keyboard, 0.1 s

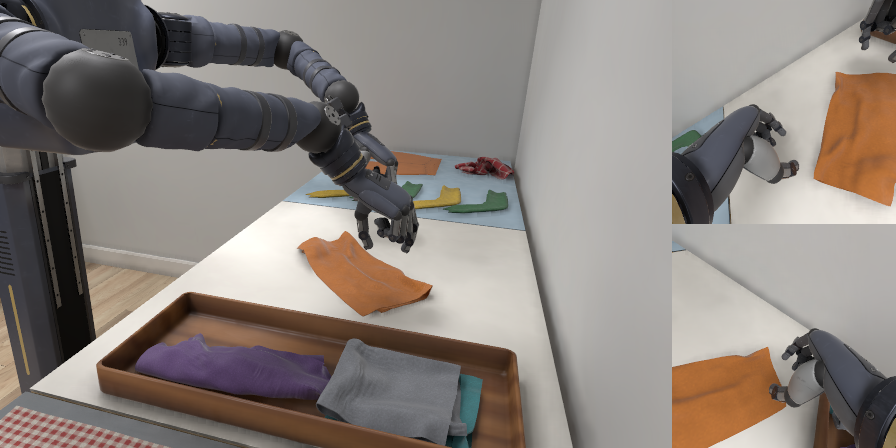R 93 299 740, 7 98 16, 98 -3 -22, 28, tips 15 17 124, 15 77 125, 6 43 74, -10 41 66, -21 39 60. L 86 300 995, -12 97 -19, -94 -5 33, 29, tips 15 -17 124, 15 -77 125, 6 -44 74, -10 -41 66, -21 -39 59. Base. Camera 401, 1 34 94, 100 -4 0

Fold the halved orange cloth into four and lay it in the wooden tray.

R> a9 r1 w3 e4 L> d3 f1 s3 e4
